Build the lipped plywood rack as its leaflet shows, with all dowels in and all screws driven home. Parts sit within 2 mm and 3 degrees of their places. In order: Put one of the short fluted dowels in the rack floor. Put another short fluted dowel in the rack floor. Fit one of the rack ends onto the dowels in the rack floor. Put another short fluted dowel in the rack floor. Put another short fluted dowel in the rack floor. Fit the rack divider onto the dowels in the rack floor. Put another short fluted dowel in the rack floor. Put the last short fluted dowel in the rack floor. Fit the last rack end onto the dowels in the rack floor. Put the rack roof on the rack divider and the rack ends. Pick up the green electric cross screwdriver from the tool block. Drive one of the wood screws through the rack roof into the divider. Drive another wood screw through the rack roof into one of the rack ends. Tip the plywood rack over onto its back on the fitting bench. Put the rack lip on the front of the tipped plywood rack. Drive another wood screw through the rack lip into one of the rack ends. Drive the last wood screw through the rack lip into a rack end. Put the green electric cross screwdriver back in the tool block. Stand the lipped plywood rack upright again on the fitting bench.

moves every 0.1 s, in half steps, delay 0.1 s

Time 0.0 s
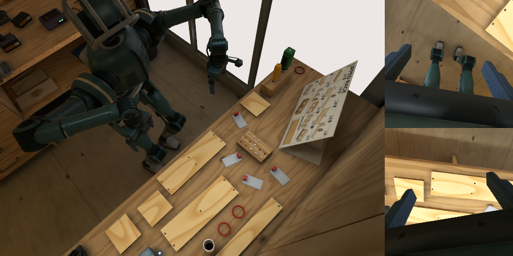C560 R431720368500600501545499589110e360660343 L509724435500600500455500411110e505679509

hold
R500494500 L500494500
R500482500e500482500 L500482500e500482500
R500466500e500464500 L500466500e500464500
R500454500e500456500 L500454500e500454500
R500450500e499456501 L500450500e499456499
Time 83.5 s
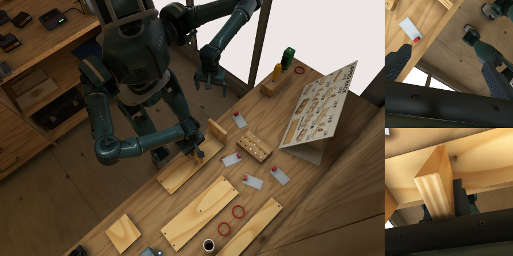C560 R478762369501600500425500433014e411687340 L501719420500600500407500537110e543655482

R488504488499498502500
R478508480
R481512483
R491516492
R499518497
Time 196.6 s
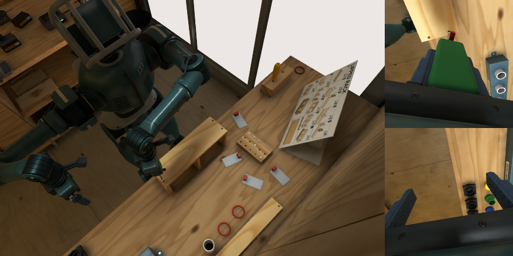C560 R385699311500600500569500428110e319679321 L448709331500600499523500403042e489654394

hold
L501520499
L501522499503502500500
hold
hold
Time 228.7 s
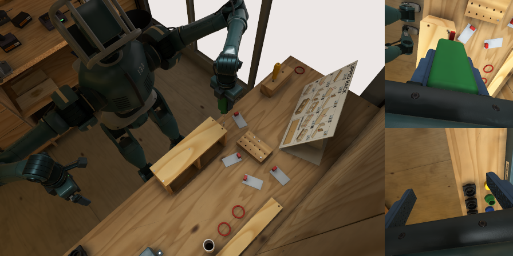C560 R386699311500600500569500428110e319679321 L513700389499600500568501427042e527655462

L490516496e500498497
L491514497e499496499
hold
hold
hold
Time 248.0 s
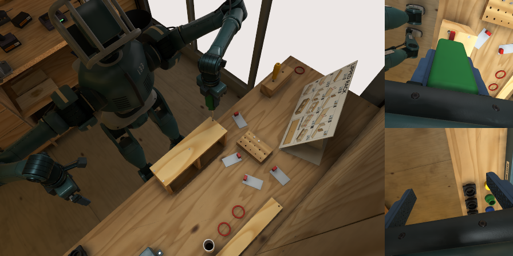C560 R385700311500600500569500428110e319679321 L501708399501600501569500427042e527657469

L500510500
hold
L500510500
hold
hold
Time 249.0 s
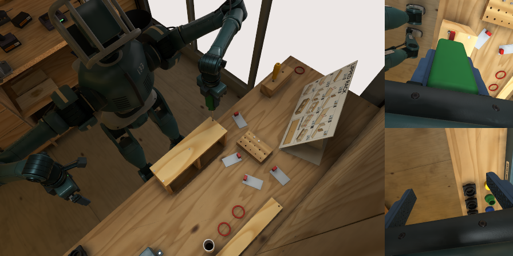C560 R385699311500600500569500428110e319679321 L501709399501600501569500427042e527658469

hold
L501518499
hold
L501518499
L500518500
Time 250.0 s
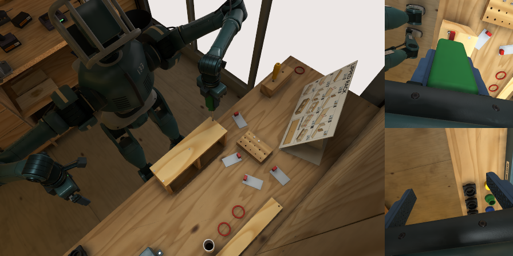C560 R385699311500600500569500428110e319679321 L501710399501600501569500428042e527658469

L500516500
L500516500
L500520500
L500522500
L501524501
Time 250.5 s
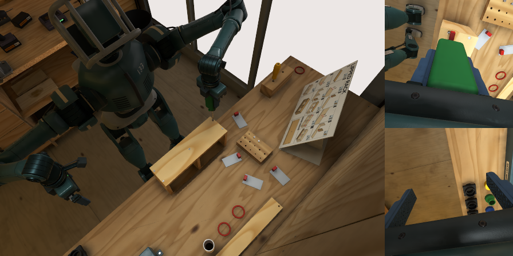C560 R385699311500600500569500428110e319679321 L501710399501600501569500428042e527658469

L501524501
L501526501
hold
hold
L501526499
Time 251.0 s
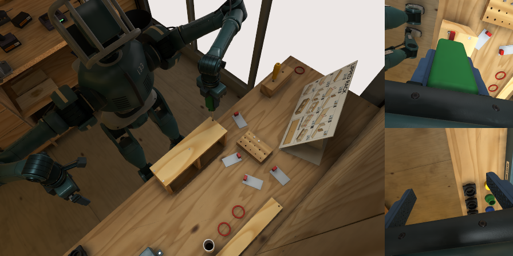C560 R385699311500600500569500428110e319679321 L501710399501600501569500428042e527658469

hold
hold
L501526501
hold
hold
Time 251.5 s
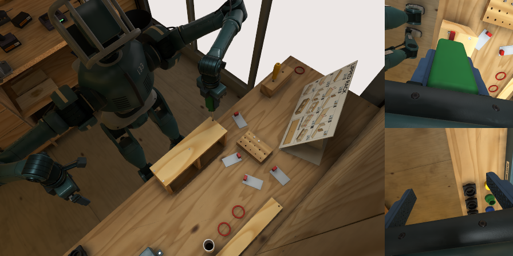C560 R385699311500600500569500428110e319679321 L501711399501600501569500428042e527658469

L500526500
hold
L500526500
hold
L501526501
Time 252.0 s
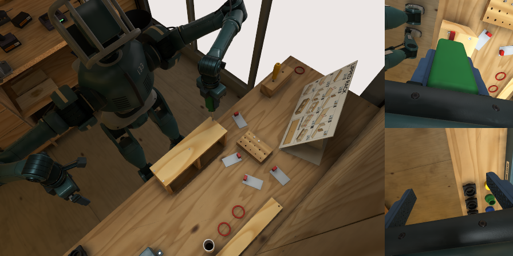C560 R385699311500600500569500428110e319679321 L501711399501600501569500428042e527659469

hold
L501526501
L501526499
L501526499
hold
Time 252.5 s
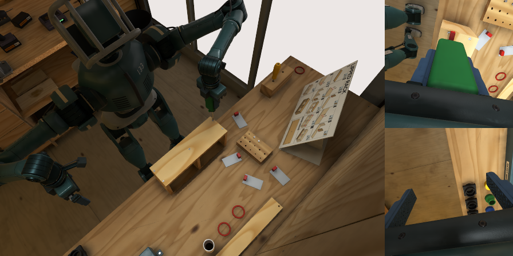C560 R385699311500600500569500428110e319679321 L501712399501600501570500428042e528659469

L501526501
L501526501
hold
L500526500
hold
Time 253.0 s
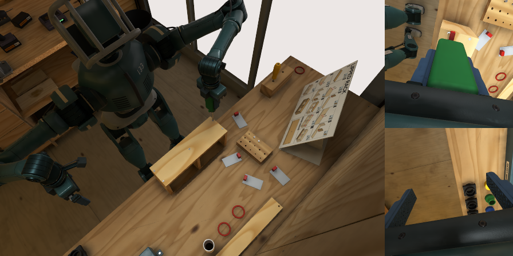C560 R385699311500600500569500428110e319679321 L501712399501600501570500428042e528659469

L500526500
hold
L503526500
L503526500
hold
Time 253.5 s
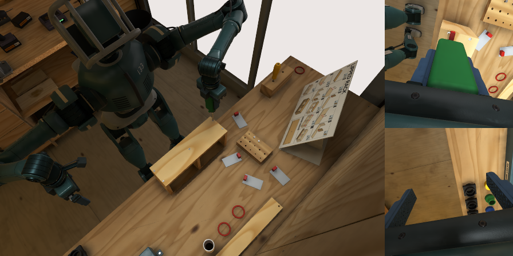C560 R385699311500600500569500428110e319679321 L501712399501600501570500429042e528659469

L500526500
hold
hold
L501512501
L501496501
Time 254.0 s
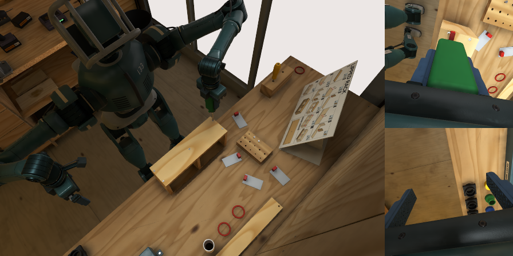C560 R385700311500600500569500428110e319679321 L501712399501600501570500428042e528659469

L500480500
L499466501
L497462500
L499468499
L501480499
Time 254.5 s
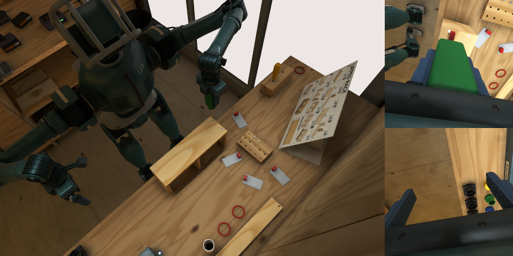C560 R386699311500600500569500428110e319679321 L501706399500600501568500427042e527658469

hold
hold
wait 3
B498503500
B494508500
B489514500
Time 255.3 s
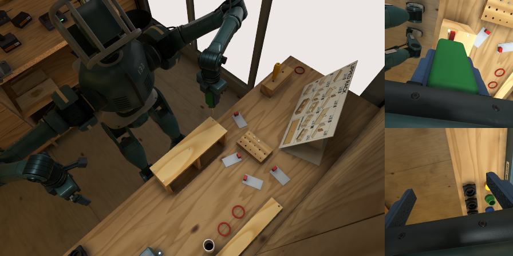C560 R386700311500600501569500428110e319679322 L501705400500600501568500427042e527657469

B484520500
B480525500
B478529500
B476532500
B473534500
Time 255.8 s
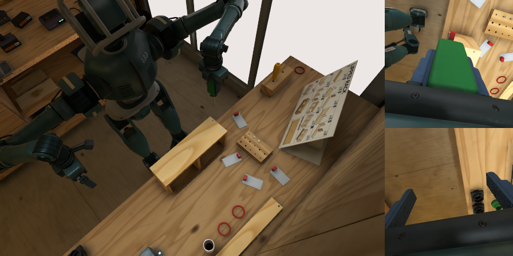C560 R388699327500600501569500428110e322679336 L504705416500600501568500427042e529657483

B472535500
B472536500
B473535500
B474533500
B476530500
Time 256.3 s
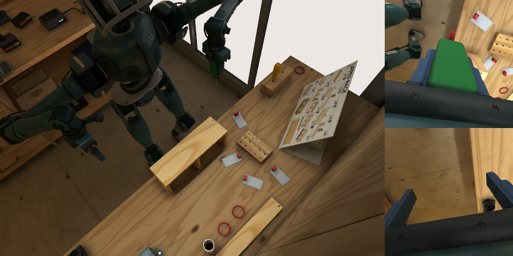C560 R392699352500600500569500428110e325679360 L508705440500600500568500427042e533657507

B479527500
B482523500
B486518500
B491512500
B495507500
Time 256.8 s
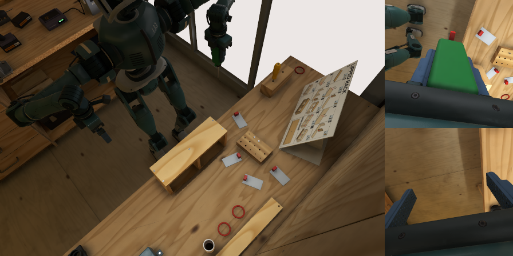C560 R395699368500600500569500428110e328679377 L510705456500600500568500427042e536657525

hold
hold
hold
hold
R504502501
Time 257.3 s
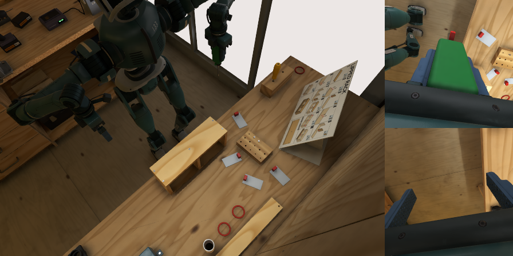C560 R395700368500600500569500428110e329679379 L510705457500600501568500427042e536657527

R511504502501498496500
R520506505503496494500
R529508507504494490500
R537512510505492488500
R544514511505490486500
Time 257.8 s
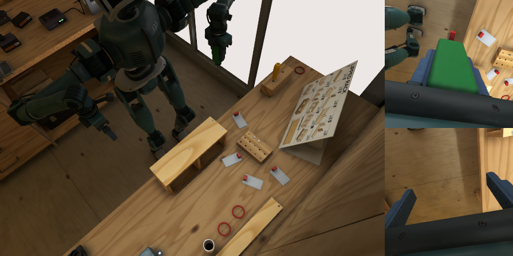C560 R400701370506600503571498430110e329678378 L511705457500600501568500427042e536657527

R553516514506490481500
R559516519508490480500
R565516525509490478500
R572516529512488476500
R576516533515488473500
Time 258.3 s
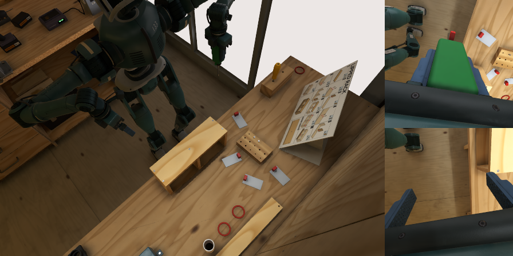C560 R416705375522597512577490437110e333677376 L511705457500600501568500427042e536657527

R581514537514490470500
R582512541517490467500
R585508544519492465500
R587504548520494464500
R585500549521496462500
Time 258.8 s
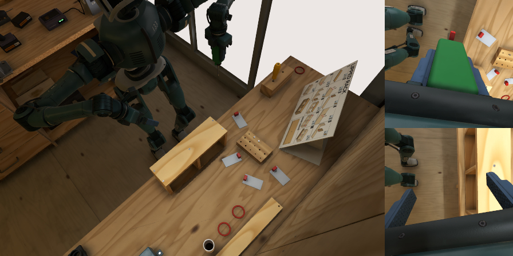C560 R438709386547584529578477441110e338678372 L511705457500600501568500427042e536657527

R584496548524498462500e524502486
R582492547525502461500
R581488542525506461500
R575484537527508462500
R571482533527512462500e529514486
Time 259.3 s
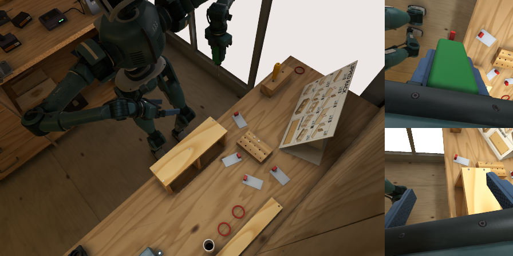C560 R460707399571555544567467434110e345680368 L511705457500600501568500427042e536657527

R565482525527518462500e529512489
R559484516527522465500
R554486507529524469500
R547488497527528471500
R539494487527532474500e529526492
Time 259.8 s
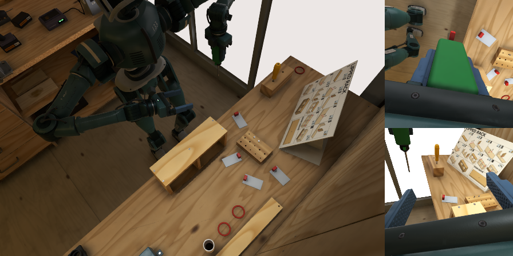C560 R477703403591518538542469415110e354684364 L511705457500600501568500427042e536657527

R532502480526534478500
R525510474523536481500
R517516470522538485500
R507524466522540488500
R500530465519540491500
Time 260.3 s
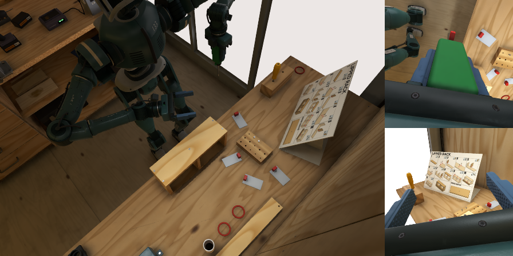C560 R484705397600496507506486401110e361692362 L511705457500600501568500427042e536657527

R493536463518540495500
R487542464517540499500
R479546467514540502500
R473548470513538504500
R469548471512538505500
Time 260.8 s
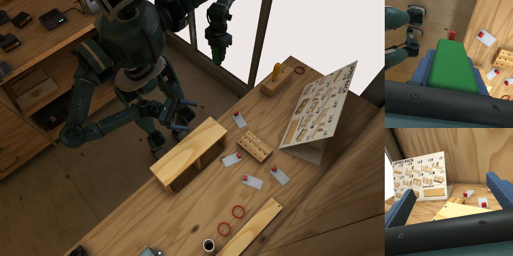C560 R481716387595496470470501405110e367701362 L511705457500600501568500427042e536657527

R467548477509536508500e521526503
R463546482507532510500e519520504
R463542484507530510500
R463540487507528510500
R464536491506524511500
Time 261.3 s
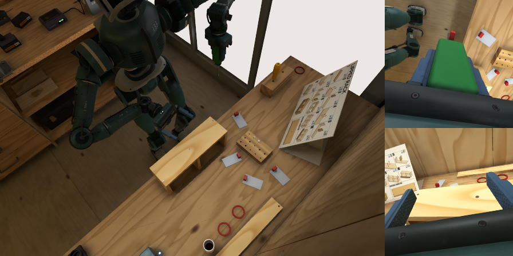C560 R471728382581506442442504419110e371709364 L511705457500600501568500427042e536657527

R467532494505522510500
R470526497503518508500e512514505
R473522497503516508500e509508503
R477518498502512507500e506508503
R482516499500510506500
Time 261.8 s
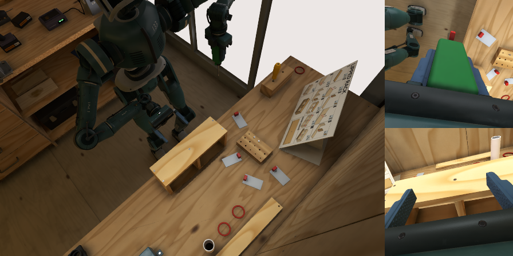C560 R463736380569515429428502430110e374714366 L511705457500600501568500427042e536657527

R489510500502506504500
R494504500
hold
hold
R503520497500500500460
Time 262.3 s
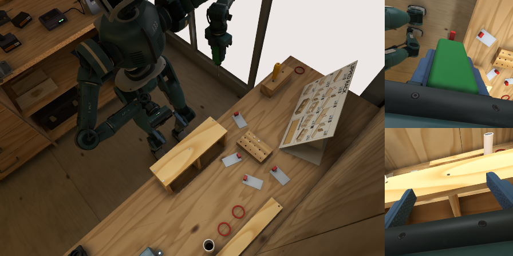C560 R461738380566518427426500433110e374715366 L511705457500600501568500427042e536657527

R506540497500500500460
R508554497500500500460
R508560494500500500460
R508562494500500500460
R511562494e513518509
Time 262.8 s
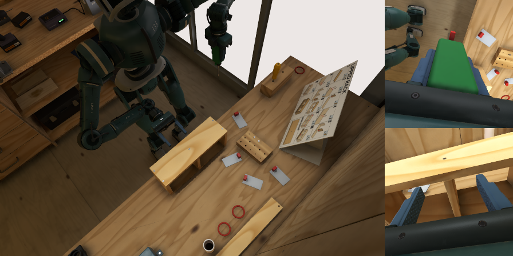C560 R463750379566517427426500433077e375719368 L511705457500600501568500427042e536657527

R517558488e517514508
R522550479e517512505
R530534468
R538516456
R541510453
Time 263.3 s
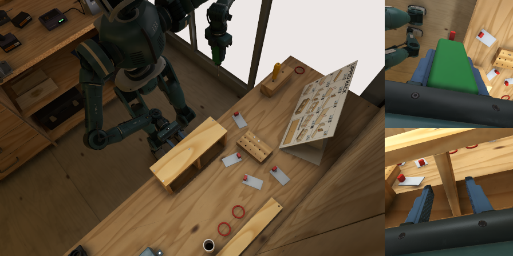C560 R469763373566517427425500433050e379723370 L511705457500600501568500427042e536657527

R539510455
R535508462
R526506469
R514504485
hold
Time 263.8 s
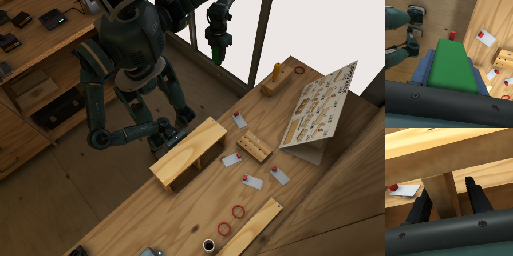C560 R478765363566517427425500433050e383722370 L511705457500600501568500427042e536657527

hold
R497500500499500501460
R499500499499500501460
R500500500500500500460
R500500500500500500464
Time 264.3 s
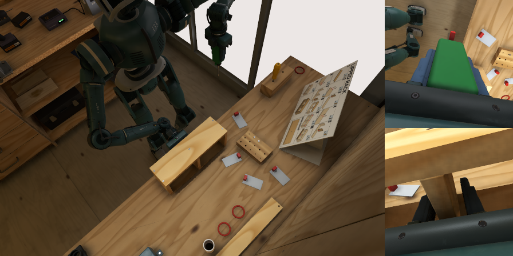C560 R478765363566517427426500433031e384722369 L511705457500600501568500427042e536657527

hold
hold
hold
hold
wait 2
R500486500501500501500
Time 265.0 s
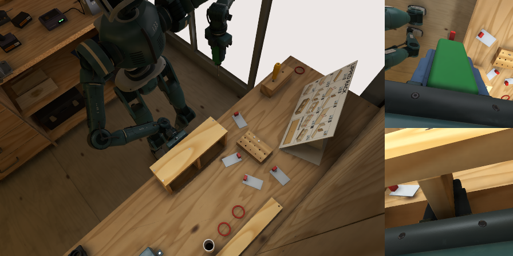C560 R478765363566517427426500433015e384722369 L511705457500600501568500427042e536657527

R501476501504500504500
R501470501510500510500e499470486
R501472501516500515500
R499474501520500519500
R497476503523500519500
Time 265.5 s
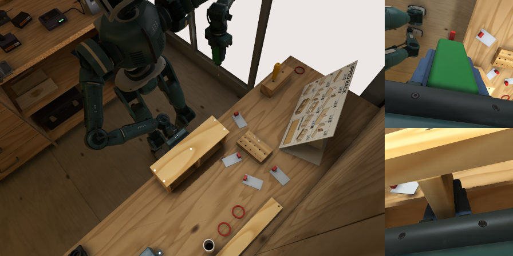C560 R478762363563533430426499433014e383717367 L511705457500600501568500427042e536657527

R497480503523500519500
R497486503522500520500
R499490504523500522500
R499490504525502520500
R496492504523502519500
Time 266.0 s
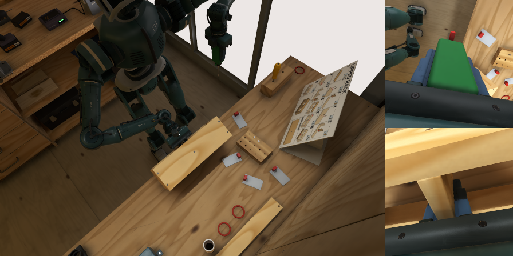C560 R478759364553561441426499433014e383708363 L511705457500600501568500427042e536657527

R496494504522500520500
R496496504523500522500
R496498504525500520500
R496498504525502520500
R495500506523502522500
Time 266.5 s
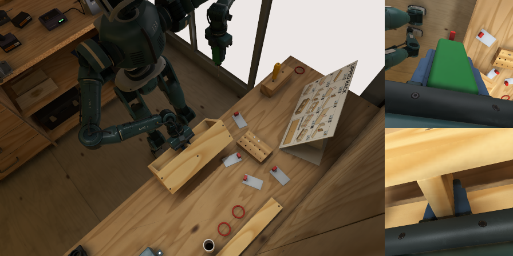C560 R477760365537583459426500433014e386702362 L511705457500600501568500427042e536657527

R497500506523500522500
R495504506523500522500
R495504506525502520500
R495504506525502520500
R496508504523500522500e531496505
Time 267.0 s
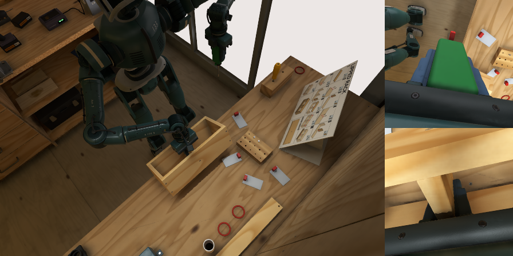C560 R476763366515597483426500433014e393700362 L511705457500600501568500427042e536657527

R496510504523500522500e533498506
R496514504523500522500e536504509
R495514506523502522500e536508511
R495514506522500520500e537510513
R496512504519500518500e534508513
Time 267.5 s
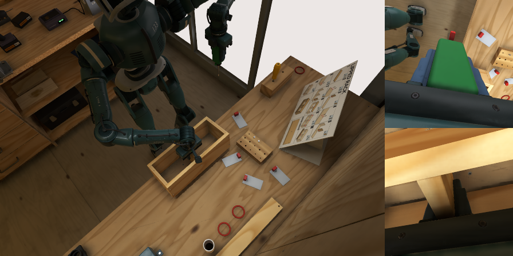C560 R475768367494600507426500433014e403702365 L511705457500600501568500427042e536657527

R497510503512500511500e526510510
R499510501506502505500e513506507
R499510501e509502503
R499508501
R499502501
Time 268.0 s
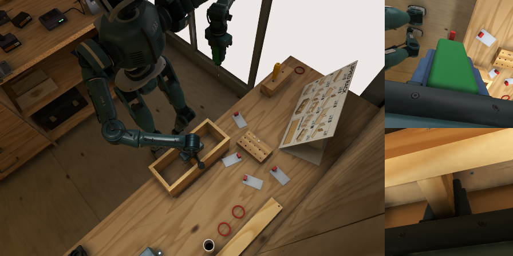C560 R474772367489599513426501433015e407703367 L511705457500600501568500427042e536657527

hold
hold
R500492500500500500500
hold
hold
hold
R500490500
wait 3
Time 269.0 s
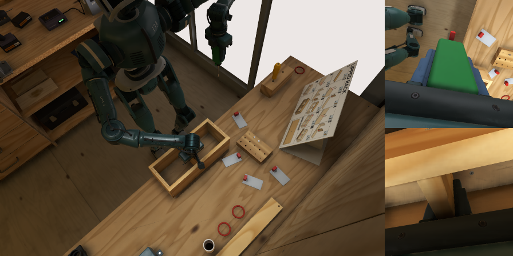C560 R474772367489599513426501433014e407703367 L511705457500600501568500427042e536657527

R500490500
hold
hold
hold
R499500501500500500525
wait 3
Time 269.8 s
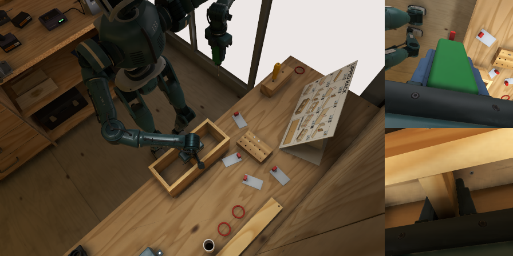C560 R474772367489599513426501433027e407703367 L511705457500600501568500427042e536657527

hold
hold
R500500500
R501488499499500501500
R506472497
